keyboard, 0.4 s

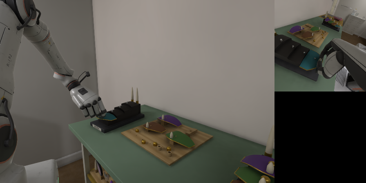R -203 316 798, 25 94 21, 71 -3 -70, 3, tips 25 48 154, 26 82 157, 9 64 89, -14 61 79, -31 59 72. Camera 379, 0 22 98, 100 1 0

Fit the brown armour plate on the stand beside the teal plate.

> z7 thumb 0 -3 0 index -1 7 1 middle 0 -3 13 ring 0 -3 7 little 0 -2 6
